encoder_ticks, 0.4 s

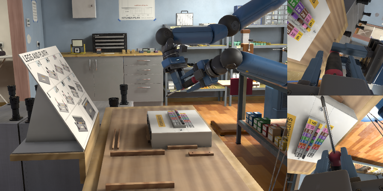R joints -18 55 35 25 -99 70, 620 59 179, -28 34 -89, -77 -64 0, 24. L joints 2 7 101 47 -70 37, 600 84 195, 56 -66 -50, 32 -38 87, 48. Torso joints 794. Base. Camera 835 1351 414, -4 -98 -20, -100 5 -1
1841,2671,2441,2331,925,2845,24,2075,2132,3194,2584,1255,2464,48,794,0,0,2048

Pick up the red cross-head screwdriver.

1841,2670,2444,2331,923,2846,0,2074,2131,3195,2584,1255,2465,0,794,0,0,2048
